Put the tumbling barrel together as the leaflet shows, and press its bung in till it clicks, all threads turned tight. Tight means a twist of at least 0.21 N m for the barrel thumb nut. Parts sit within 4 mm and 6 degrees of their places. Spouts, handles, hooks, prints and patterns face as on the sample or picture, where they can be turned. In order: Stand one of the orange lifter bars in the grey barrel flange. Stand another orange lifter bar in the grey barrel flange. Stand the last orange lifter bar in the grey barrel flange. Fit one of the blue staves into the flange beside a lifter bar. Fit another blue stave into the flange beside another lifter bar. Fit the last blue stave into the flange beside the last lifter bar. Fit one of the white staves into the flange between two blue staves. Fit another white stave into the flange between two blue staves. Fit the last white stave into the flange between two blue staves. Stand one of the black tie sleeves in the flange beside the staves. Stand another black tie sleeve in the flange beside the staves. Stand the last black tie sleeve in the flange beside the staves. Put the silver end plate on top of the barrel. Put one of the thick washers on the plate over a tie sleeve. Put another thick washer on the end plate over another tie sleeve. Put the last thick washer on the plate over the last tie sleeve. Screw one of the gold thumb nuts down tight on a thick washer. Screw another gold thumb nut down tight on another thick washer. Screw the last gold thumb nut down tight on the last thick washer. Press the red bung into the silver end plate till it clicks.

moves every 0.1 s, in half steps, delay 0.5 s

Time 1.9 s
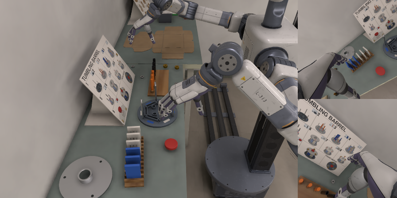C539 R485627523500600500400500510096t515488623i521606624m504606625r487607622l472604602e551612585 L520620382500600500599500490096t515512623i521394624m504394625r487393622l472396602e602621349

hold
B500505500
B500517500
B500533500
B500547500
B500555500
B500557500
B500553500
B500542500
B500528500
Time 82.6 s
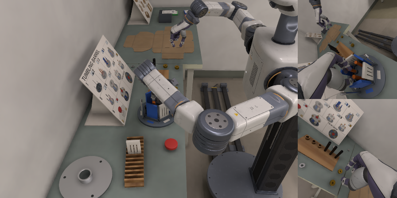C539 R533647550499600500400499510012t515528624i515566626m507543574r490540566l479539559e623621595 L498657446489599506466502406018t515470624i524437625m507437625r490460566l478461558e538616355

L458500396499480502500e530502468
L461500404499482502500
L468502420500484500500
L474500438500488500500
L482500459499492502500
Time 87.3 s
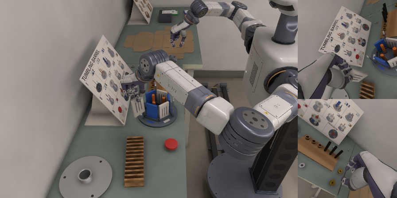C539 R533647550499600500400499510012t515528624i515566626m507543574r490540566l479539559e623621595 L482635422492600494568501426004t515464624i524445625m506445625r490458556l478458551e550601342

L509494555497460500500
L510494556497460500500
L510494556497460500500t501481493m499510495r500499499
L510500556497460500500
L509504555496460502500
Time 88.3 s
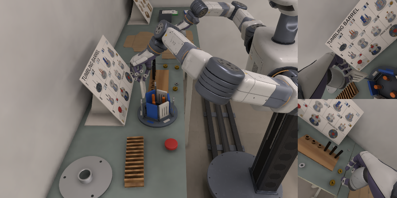C539 R533647550499600500400499510012t515528624i515566626m507543574r490540566l479539559e623621595 L486632449499599488599500486004t515464624i524445625m506445625r490457556l478458551e540583372

hold
L500502500
hold
L500500500
L500504500
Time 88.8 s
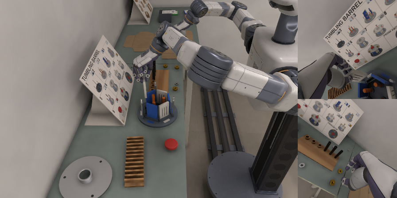C539 R533647550499600500400499510012t515528624i515566626m507543574r490540566l479539559e623620595 L487639456500599487600501505004t514464624i524445625m506445625r490457555l478458550e537583384

L500520500497500503500
L499540502495500506500
L499562502
L499572502e487526510
L500568500
L500556500
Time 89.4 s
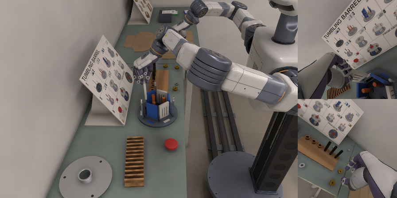C539 R533647550499600500400499510012t515528624i515566626m507543574r490540566l479539559e624620595 L488641456500599487600501504004t514464624i524445625m506445625r490457555l478458550e536584384

L500538500
L500526500
L500512500
hold
hold
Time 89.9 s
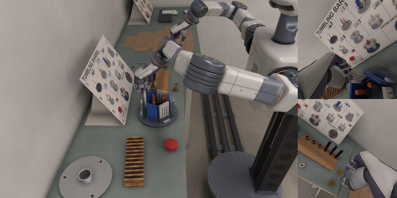C539 R533647550499600500400499510012t515528624i515566626m507543574r490540566l479539559e624620595 L487655457497599484600503504004t514464624i524445625m506445625r490457555l478458550e533589386

hold
L500502500
L500508500497500500500
L500516500
L500522500t500481493
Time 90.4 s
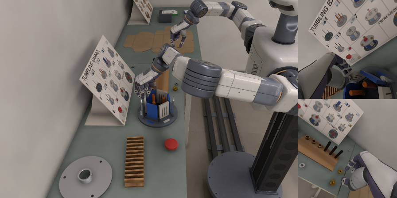C539 R533647550499600500400499510012t515528624i515566626m507543574r490540566l479539559e624620595 L487661457497599484600503504004t514464624i524445625m506445625r490457555l478458550e532592386

L501524498
L501520498
L500512500
hold
hold
hold
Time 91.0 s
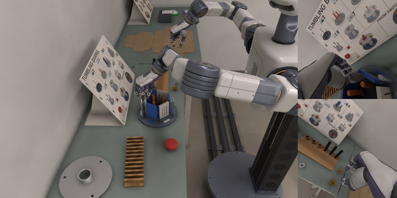C539 R533647550499600500400499510012t515528624i515566626m507543574r490540566l479539559e624620595 L487664457497599483600503504004t514464624i524445625m506445625r490457555l478458550e532594387

L500502500t500491497i499505498m500505497
Lt500501500i500501500m500501500
Lt500502500i500498500m500498500
Lt500503500i500496500m500496500
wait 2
Lt501500500i500498500m500497500r500501502l500501501
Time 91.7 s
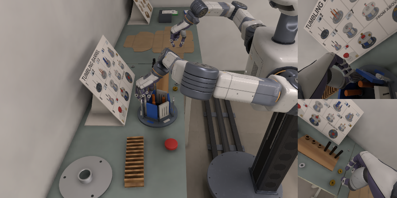C539 R533647550499600500400499510012t515528624i515566626m507543574r490540566l479539559e624620595 L487666456497599483600504504004t514464624i524445625m506445625r490457555l478458550e531595387

Lm500498500r500502506l501502505
R497500497t500497500i500503500 L500488500t501502500i500497500m500497500r500501505l500502504
R488504492498500499500 L500470500r500501507l501502506e508478496
R482506487497500500500 L498444496e513466490
R479506485497500500500 L496422489500502500500r500501504l501500504e518460481
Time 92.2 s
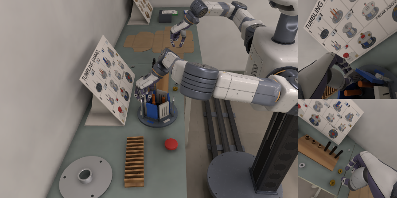C539 R533647550499600500400499510012t515528624i515566626m507543574r490540566l479539559e624620595 L487667456497599483600503504012t514467624i524441625m506441625r490457555l478458550e531595387

R473506482497500500500 L490418465501502498500l500500502e521466457
R464510477494500500500 L482432432504504498500r500500502e525478427
R457512471494500500500 L472460400505504497500l500500501e529494401
R455512467494500500500 L467484385507504498500e534510389
R453512468494500500500 L466496379506504500500e537518392
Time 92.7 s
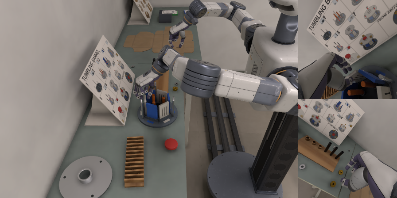C539 R531648549500600499400500510016t515525624i515569626m507543574r490540566l479539559e620621595 L487659456497599483600504504017t515469624i524438625m506438625r490459564l479461558e533590385

R455514470494500500500 L466500379506506500500e540524397
R454512471494500500500 L468498381504506498500e543526406
R452512470496500502500 L468498381507504498500e545530413
R453512468495500503500 L468500381507504498500e546532421
R457512471495500503500 L466500379506506500500e547530430
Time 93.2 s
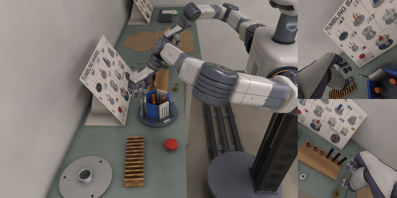C539 R522650543499600495400500510016t515525624i515569626m507543574r490540566l479539559e610622594 L482647439498599487600502501017t515469624i524438625m506437625r490460566l479461559e539588369

R461512475494500500500 L466500382504506498500e547528438
R463512476494500500500e462502486 L466498382506504500500e543530447
R466510479 L468498383506504500500e538528456
R472506481497500500500 L468500381506504500500e535526462
R477506483497500500500 L470500393506506500500
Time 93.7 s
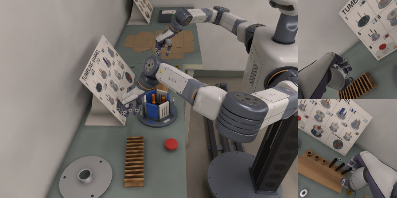C539 R511653535499600491400500509016t515525624i515569626m507543574r490540566l479539559e597625591 L474647410499600492600501497017t515469624i524438625m506437625r490460566l479461560e550595345

R480506486 L474500410
R482506490497500500500 L480498433503502500500
R487502494 L488498458
R493502496 L492498475500502500500
R495500496499500502500 L496498486500502500500
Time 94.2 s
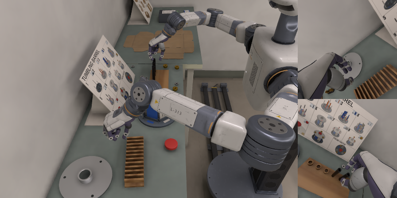C539 R502656529499599487400500509016t515525624i515569626m507543574r490540566l479539559e587626587 L466647378500600497600500492017t515469624i524438625m506437625r490460566l479461560e561603332

R497500497 L498500490
hold
hold
hold
hold
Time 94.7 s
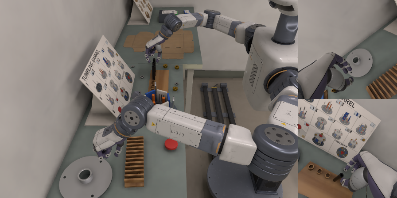C539 R498657527499599485400500509016t515525624i515569626m507543574r490540566l479539559e585627586 L462647365500600499600500490017t515469624i524438625m506437625r490460566l479461560e562605330

hold
R500516500
R500532500
R500542500
R500538500t500505500i500495500
R500530500
R500524500t500505500i500495500
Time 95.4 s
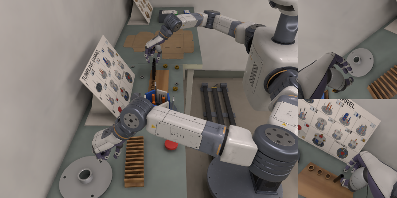C539 R498657526498599485400500509016t515525624i515569626m507543574r490540566l479539559e585627586 L462647364500600500599500490017t515469624i524438625m506437625r490460566l479461560e562605330

R500512500t500504500i500494500
Rt500504500i500494500
Ri500494500
Rt500499500i500497500
Rt500504499i501495498m500500499
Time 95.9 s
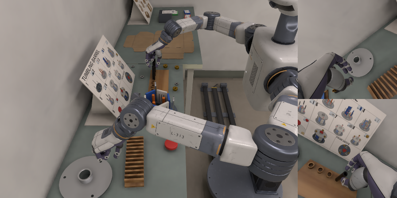C539 R498665526498599485400500509011t515528624i515565626m507543574r490540566l479539559e586630586 L462647364500600500599500490017t515469624i524438625m506437625r490460566l479461560e562605330

Rt501509497i502491496m500500497r500500497l500500498
Rt501513496i502489496
Rm500500497l501500497
R500500500m500500497r500500497
R500490500t501505499i501495499m500500497l501501498
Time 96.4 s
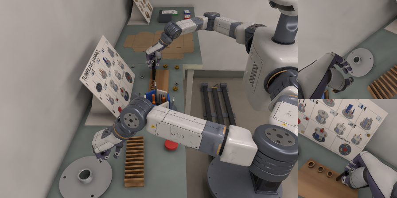C539 R498666526498599485400500509006t515531625i515560626m507543574r490540566l479539559e586630586 L462647364500600500599500490017t515469624i524438625m506437625r490460566l479461560e562605330

R500470500t501504499i500496499m500500497r500500497l500500498
R500444494m500500497r500501498l500501498
R500422484
R503412466t501506499i501494498r500501499
R501410443t501507498i501493497m500501498r500501498l500501499
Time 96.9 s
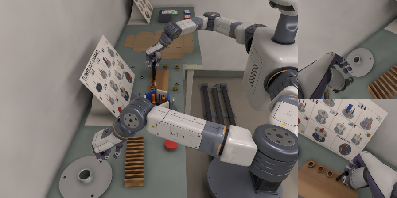C539 R498667526498599485400500509003t515533624i516559625m507544571r490540563l479539556e586630586 L462647364500600500599500490017t515469624i524438625m506437625r490460566l479461560e562605330

R501420422t501508498i501492497l500501498
R502432408t501510497i501491497m500501498r500501498 L498500499
R505442399t501511497i501490497m500500498r500501498e429462448
R504450396i502490497l500500499e430458440
R504454396i502489497m500500498e431460433
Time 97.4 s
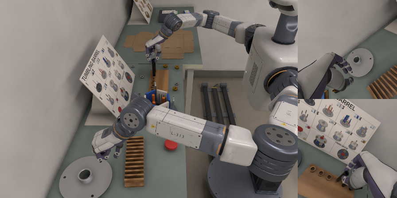C539 R498651522498599484400500510004t515532624i516559626m507544567r490541560l479541554e580625583 L462647364500600499599500490017t515469624i524438625m506437625r490460566l479461560e562605330

R504458393r499501499
R503464400
R504476409
R502496436
R502520467
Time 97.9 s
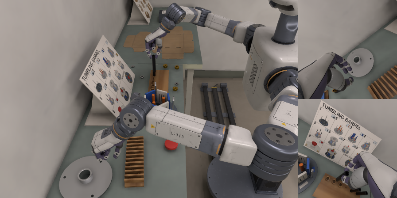C539 R499636499498599485400500509004t515533624i516559625m507545564r490542557l478541552e563616570 L462647364500600499599500490017t515469624i524438625m506437625r490460566l479461560e562605330

R500532494
R500528503
R500516503
hold
hold
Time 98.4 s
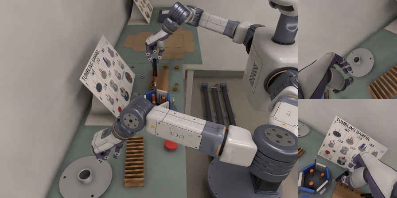C539 R500630478498599485400500509004t515533624i516558626m507545563r489543556l478541551e552611557 L462647364500600500599500490017t515469624i524438625m506437625r490460566l479461560e562605330

hold
hold
R498500499500500503500
R498504496499500507500
R500514497
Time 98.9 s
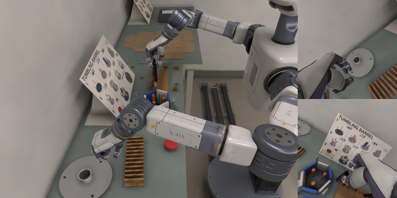C539 R500635478498599485400500509004t515533624i516558626m507545563r489543556l478541551e553613558 L462647364500600500599500490017t515469624i524438625m506437625r490460566l479461560e562605330

R500524500
R500534500
R500546500
R499564502t500510497i501490496
R499574502
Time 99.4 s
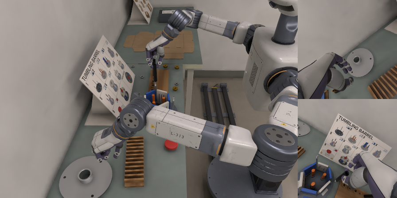C539 R500636477495599484400497509004t515533624i516558626m507545563r489543556l478541551e553614558 L462647364500600500599500490017t515469624i524438625m506437625r490460566l479461560e562605330

R502584501t499498502i499502502m499499512r501497510l501498508
R500580500t500499502
R500570500t500500502i500501502
R500560500t500499500
R499546502t500506498i501494498m500500499r500501500
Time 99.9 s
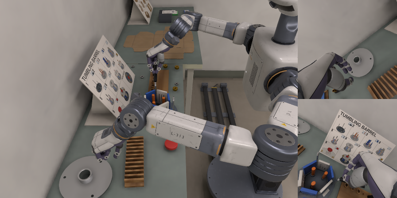C539 R500646477495599484400497509000t515540622i517551623m507545563r489543556l478541551e553621560 L462647364500600500599500490017t515469624i524438625m506437625r490460566l479461560e562605330

R499530502t501510496i502489495m500500497r500500497l500500498
R500516503t501512496i502489495
Rt500513496i501489496m500500497r500500497l501500497
R500506503i501489496m500500497r500500497
Rm500500497r500500497l501501498
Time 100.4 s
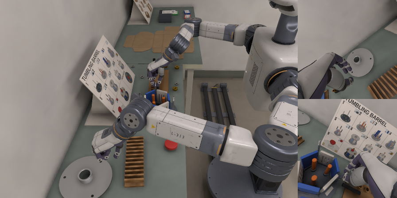C539 R500662477495599484400496509000t515536625i516555626m506544574r490540566l479539559e555628561 L462647364500600500599500490017t515469624i524438625m506437625r490460566l479461560e562605330

Rm500500497r500500497l500500498
Rt500506498i501494498m500500499r500500499l500500499
Rt499500500i500501500m500500502r500500502l500499501
Rt500498500i500502500m500500502r500500502
Rt500496500i500504500
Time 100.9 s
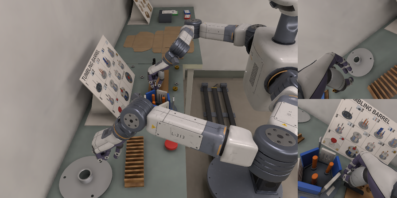C539 R500666477495599484401496509000t516538624i516553625m506544570r491540562l479539556e555630561 L462647364500600500599500490017t515469624i524438625m506437625r490460566l479461560e562605330

Rt500491500i499510500m500500502r500500501l500500501
Rt499490500i498512500m500500502r500500502l500500502
Rt499495500i499508500m500500502
Rt499499500i499503500m500500502r499500502l500500502
R500490500t499500500i500501500l500500502
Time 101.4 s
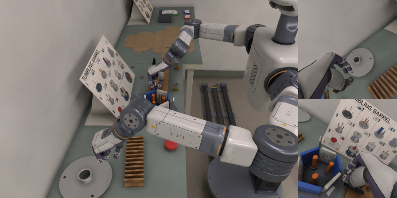C539 R500666477495599484401497509000t516535624i516555625m506544570r491540562l479539556e555630561 L462647364500600500599500490017t515469624i524438625m506437625r490460566l479461560e562605330

R500472500m500500502r500500502
R498460514t500497500i500504500
R499458541
R500468574500502497500
R499478597
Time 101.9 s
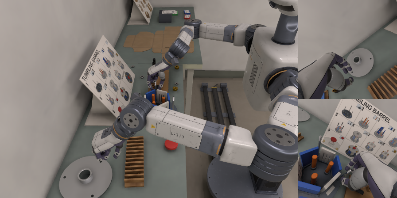C539 R500666477495599484401497509012t515528624i515565625m506544573r490540565l479539559e555630561 L462647364500600500599500490017t515469624i524438625m506437625r490460566l479461560e562605330

R499488609
R499494615501500498500
R499496615
R498498616500500497500
R498500611500500497500
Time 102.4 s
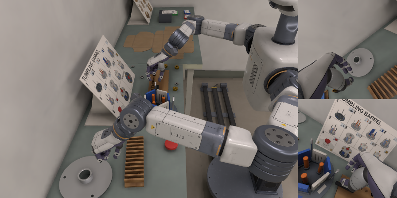C539 R500658487496599484401497510016t515525624i515569625m506544574r491540566l479539559e559626566 L462647364500600500599500490017t515469624i524438625m506437625r490460566l479461560e562605330

R499502607
R499502594501500498500
R501500577
R499498557
R499500536
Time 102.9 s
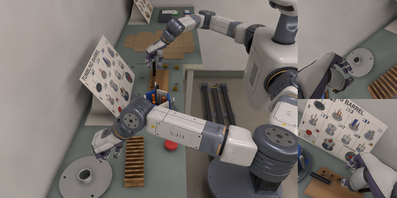C539 R499657518497599484401499510017t515525624i515569625m506544574r491540566l479539559e580625584 L462647364500600500599500490017t515469624i524438625m506437625r490460566l479461560e562605330

R499502520
hold
hold
hold
R500514500
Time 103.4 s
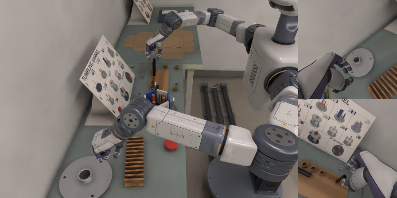C539 R499657535498599485400500510017t515525624i515569625m506544574r491540566l479539559e590625588 L462647364500600500599500490017t515469624i524438625m506437625r490460566l479461560e562605330

R500530500
R502540501
R500538500t500506500i500495500
R500530500
R500522500t500506500i500495500
R500514500t500505500i500495500
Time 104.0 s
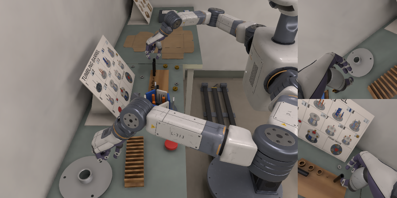C539 R499659536498599485401500510017t515525624i515569625m506544574r491540566l479539559e591626589 L462647364500600500599500490017t515469624i524438625m506437625r490460566l479461560e562605330

Rt500504500i500495500
Rt500504500i500495500
Rt500501500i500498500
Rt501505498i501495498m500500499r500501499
Rt501509497i502491497m500500497r500500498l500500498
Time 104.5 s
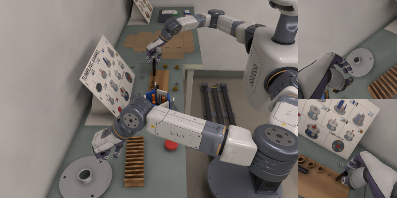C539 R499666536498599485400500510009t515530624i515565625m506544574r491540566l479539559e592628589 L462647364500600500599500490017t515469624i524438625m506437625r490460566l479461560e562605330

Rt501512496i502489496r500500497l501500497
Rm500500497r500500497
Rm500500497r500500497l501501497
R500488500t501507498i501493498m500500497r500500497
R500468500t501504499i500496499m500500497l500500498
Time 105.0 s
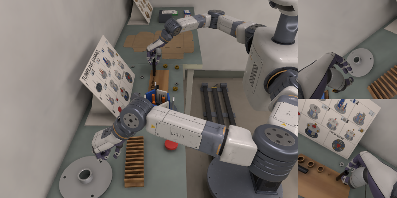C539 R499667536498599485401500510004t515533624i516560625m506544574r491540566l479539559e592628589 L462647364500600500599500490017t515469624i524438625m506437625r490460566l479461560e562605330

R500444494m500500497r499501498l500500498
R500426484l500501499e481472494
R500418466t501506498i501494498m500500498l500501499 Le500496500
R501418443t501507498i501493498r500501499l500501499
R502426420t501509498i502492498m500500498r500501498l500501498
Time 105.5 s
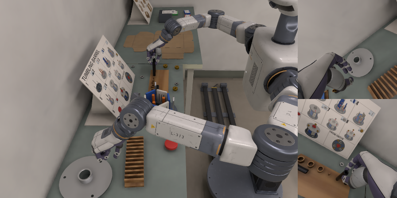C539 R499666536498599485401500510003t515534624i516560625m506544569r491540561l479540555e592628589 L462647364500600499599500490017t515469624i524438625m506437625r490460566l479461560e562605330

R501438409t501510497i502491497m500500497
R500446401t501511497i502490497r500501498
R500454395i501489496r500501498l500500499
R501460393
R501460393r500501499
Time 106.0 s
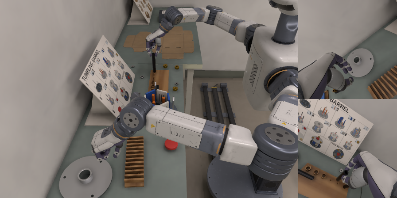C539 R499648528498599485401499510004t515534624i516560625m506545566r490541559l479541553e587622587 L462647364500600499599500490017t515469624i524438625m506437625r490460566l479461560e562605330

R501464393
R500466395
R500474401
R502486415
R502504439
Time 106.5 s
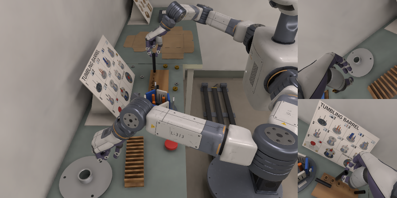C539 R500636503498599485401500510003t515534624i516560625m506545563r490542556l478541551e570615577 L462647364500600499599500490017t515469624i524438625m506437625r490460566l479461560e562605330

R502522470
R501530493498500499500
R500526503
R500514503
R500508500
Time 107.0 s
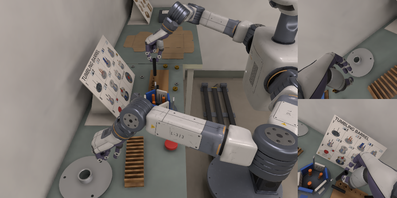C539 R500629480498599485401500510003t515534624i516560625m506544563r490543556l478541551e555609560 L462647364500600499599500490017t515469624i524438625m506437625r490460566l479461560e562605330

hold
R500500500
hold
hold
hold
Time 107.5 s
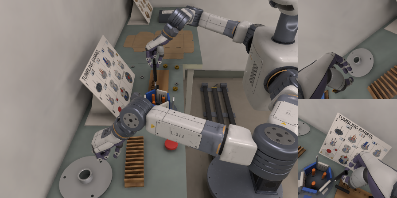C539 R500635478499599484401500510003t515534624i516560625m506544563r490543556l478541551e553611558 L462647364500600499599500490017t515469624i524438625m506437625r490460566l479461560e562605330

R502500501504500501500
R500502503506500502500
hold
hold
hold
